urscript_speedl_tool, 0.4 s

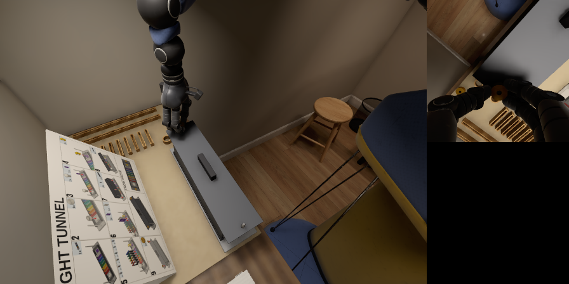R -113 507 492, -1 100 0, -36 0 -93, 18, tips 0 -21 176, 15 19 177, -15 19 177. Base. Camera 663, 1 78 62, 100 -1 0

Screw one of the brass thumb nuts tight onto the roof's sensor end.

speedl(in_tool([0.003, 0.002, 0.000, 0.00, 0.00, 1.82]), a=5)
rq_move(251)
set_thumb([0.000, 0.000, 0.000])
set_index([0.000, 0.000, 0.000])
set_middle([0.000, 0.000, 0.000])
set_base([0.000, 0.000, 0.000])
